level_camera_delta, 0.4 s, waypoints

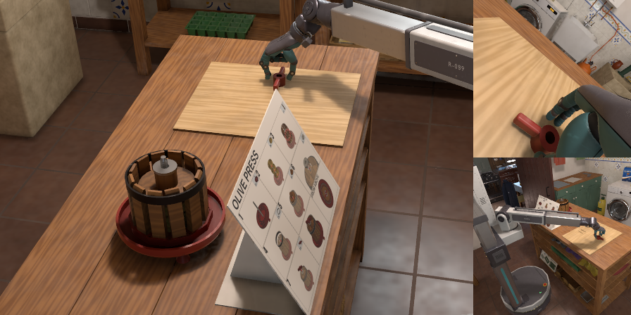R 67 1097 1931, 0 100 0, -96 0 27, 47, tips 15 17 122, 24 78 123, 6 79 123, -9 31 78, -18 32 70. Base. Camera 1137, -3 58 81, 100 5 0

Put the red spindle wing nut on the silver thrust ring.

R500507500500500500499t500502500i500498500m500498500r500500499l501500500 B500500500
